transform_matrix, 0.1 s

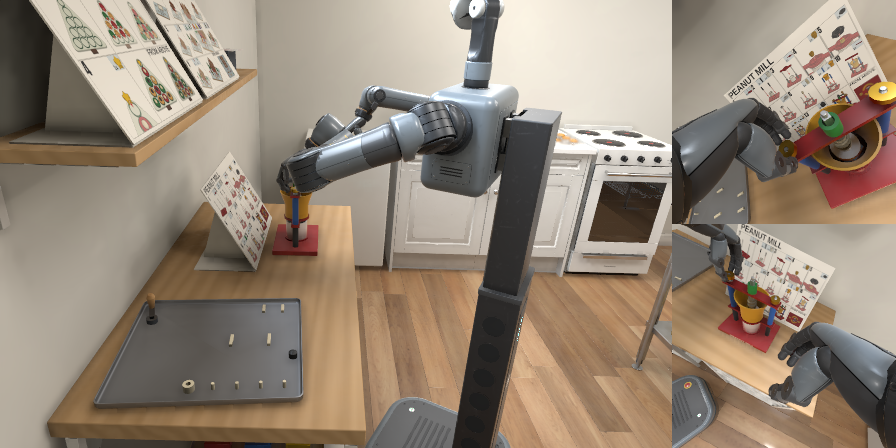R 513 -255 273, -32 13 -94, 83 51 -21, 40, tips 17 18 124, 26 75 125, 6 75 124, -15 75 121. L 560 56 230, 0 0 -100, -84 -55 0, 30, tips 17 -23 123, 26 -70 125, 6 -70 124, -13 -40 66. Base. Camera -257 1271 739, 44 -81 -40, -87 -49 3
right matrix: -0.452 0.833 -0.318 0.513 0.850 0.511 0.130 -0.255 0.271 -0.212 -0.939 0.273; gripper: 0.040; thumb: 0.017 0.018 0.124; index: 0.026 0.075 0.125; middle: 0.006 0.075 0.124; ring: -0.015 0.075 0.121
left matrix: 0.548 -0.836 -0.005 0.560 -0.836 -0.548 0.002 0.056 -0.004 0.003 -1.000 0.230; gripper: 0.030; thumb: 0.017 -0.023 0.123; index: 0.026 -0.070 0.125; middle: 0.006 -0.070 0.124; ring: -0.013 -0.040 0.066
base: 0.000 0.000 0.000

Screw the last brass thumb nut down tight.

right matrix: -0.452 0.833 -0.319 0.514 0.850 0.511 0.130 -0.255 0.271 -0.212 -0.939 0.273; middle: 0.006 0.074 0.124; ring: -0.015 0.076 0.121
left matrix: 0.537 -0.843 0.004 0.561 -0.843 -0.537 0.010 0.056 -0.006 -0.009 -1.000 0.230; gripper: 0.024; thumb: 0.017 -0.023 0.124; index: 0.025 -0.063 0.124; middle: 0.006 -0.065 0.124
